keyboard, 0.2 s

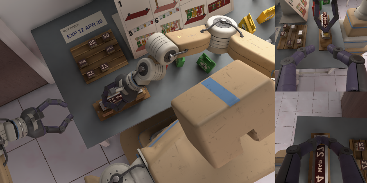R -99 1269 197, -61 73 -30, -45 0 89, 0, tips 0 -5 145, 0 4 146. L -218 1195 157, 73 57 38, 46 0 -89, 24, tips 0 21 146, 0 -20 146. Base. Camera 1377, 0 98 18, 100 0 0

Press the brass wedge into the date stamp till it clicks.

R> r9 k1 j1 index 0 2 1 L> x1
